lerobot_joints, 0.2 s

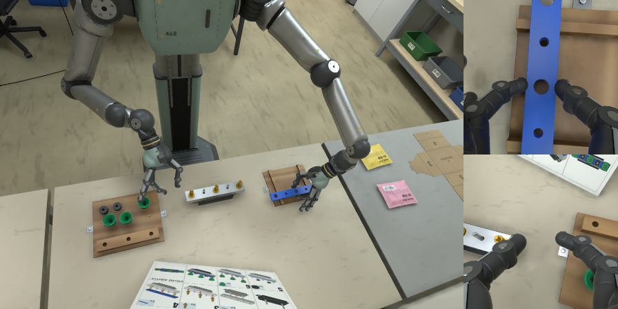R joints -1 30 -21 127 -27 -61 137, 534 -131 153, 73 23 -64, 33 -95 3, 30, tips 0 -25 145, 23 103 129, 0 23 146, -23 98 133. L joints 67 41 -86 37 -69 31 84, 602 371 34, 5 -53 -85, -100 -1 -5, 26, tips 0 23 144, 23 -80 144, 0 -20 145, -23 -78 145. Torso joints 857. Base. Camera 910 -149 972, -47 27 -84, 27 95 15
{"right_j1.pos": -1.0, "right_j2.pos": 30.2, "right_j3.pos": -20.7, "right_j4.pos": 127.4, "right_j5.pos": -27.0, "right_j6.pos": -60.6, "right_j7.pos": 137.4, "right_grip.pos": 24, "right_thumb_x.pos": 0.0, "right_thumb_y.pos": -24.5, "right_thumb_z.pos": 144.7, "right_index_x.pos": 23.0, "right_index_y.pos": 103.1, "right_index_z.pos": 128.6, "right_middle_x.pos": 0.0, "right_middle_y.pos": 23.2, "right_middle_z.pos": 146.4, "right_ring_x.pos": -23.0, "right_ring_y.pos": 98.0, "right_ring_z.pos": 133.2, "left_j1.pos": 66.6, "left_j2.pos": 41.3, "left_j3.pos": -86.0, "left_j4.pos": 36.8, "left_j5.pos": -69.1, "left_j6.pos": 30.9, "left_j7.pos": 84.5, "left_grip.pos": 20, "left_thumb_x.pos": 0.0, "left_thumb_y.pos": 23.0, "left_thumb_z.pos": 144.4, "left_index_x.pos": 23.0, "left_index_y.pos": -79.7, "left_index_z.pos": 144.0, "left_middle_x.pos": 0.0, "left_middle_y.pos": -20.4, "left_middle_z.pos": 145.4, "left_ring_x.pos": -23.0, "left_ring_y.pos": -78.0, "left_ring_z.pos": 145.2, "t1.pos": 857.0, "forward.pos": 0.0, "left.pos": 0.0, "turn_left.pos": 0.0}

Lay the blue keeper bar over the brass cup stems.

{"right_j1.pos": -0.3, "right_j2.pos": 31.1, "right_j3.pos": -13.2, "right_j4.pos": 125.9, "right_j5.pos": -45.2, "right_j6.pos": -53.0, "right_j7.pos": 146.3, "right_grip.pos": 31, "right_thumb_x.pos": 0.0, "right_thumb_y.pos": -30.1, "right_thumb_z.pos": 144.7, "right_index_x.pos": 23.0, "right_index_y.pos": 103.0, "right_index_z.pos": 128.7, "right_middle_x.pos": 0.0, "right_middle_y.pos": 27.6, "right_middle_z.pos": 146.4, "right_ring_x.pos": -23.0, "right_ring_y.pos": 102.3, "right_ring_z.pos": 129.0, "left_j1.pos": 67.2, "left_j2.pos": 45.2, "left_j3.pos": -82.0, "left_j4.pos": 44.3, "left_j5.pos": -71.2, "left_j6.pos": 26.9, "left_j7.pos": 87.4, "left_grip.pos": 9, "left_thumb_x.pos": 0.0, "left_thumb_y.pos": 2.6, "left_thumb_z.pos": 136.7, "left_index_x.pos": 23.0, "left_index_y.pos": -77.6, "left_index_z.pos": 144.9, "left_middle_x.pos": 0.0, "left_middle_y.pos": 9.3, "left_middle_z.pos": 132.2, "left_ring_x.pos": -23.0, "left_ring_y.pos": -78.0, "left_ring_z.pos": 145.3, "t1.pos": 857.1, "forward.pos": 0.1, "left.pos": -0.1, "turn_left.pos": 0.0}
